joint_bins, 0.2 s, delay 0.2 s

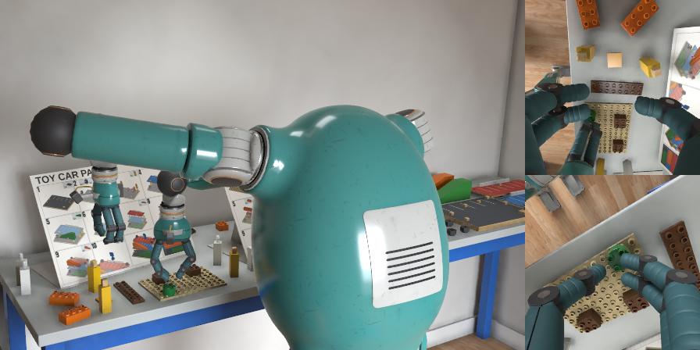R joints 92 -9 -74 62 70 -87 24, 349 223 62, 0 0 -100, 44 90 0, 15, tips 0 -15 144, 12 16 146, -12 17 146. L joints 78 95 -72 118 -87 74 44, 399 371 159, 1 1 -100, 100 4 1, 43, tips 0 30 129, 12 -30 130, -12 -29 131. Torso joints 455. Base. Camera -1074 863 714, 82 -51 -25, -53 -85 3

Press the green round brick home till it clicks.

127 128 128 129 128 128 129 0 128 138 124 128 121 125 128 122 125 128 128 128 128 128 128 128 86 128 128 128 128 128 128 128 128 128 128 128 128 128
